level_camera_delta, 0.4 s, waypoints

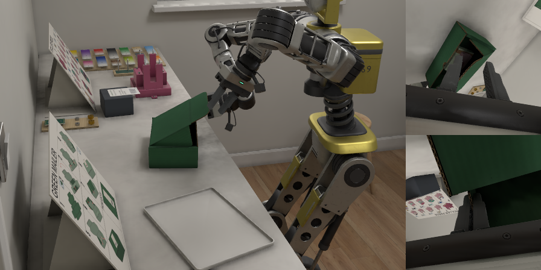R -49 695 1673, -97 26 -1, -1 -7 -100, 2. L 49 591 1467, -56 83 -4, -75 -52 -42, 34. Base. Camera 792, 1 42 91, 100 -1 0

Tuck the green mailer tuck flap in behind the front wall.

R500500500500500500498 L502503553482528502501 B500500500
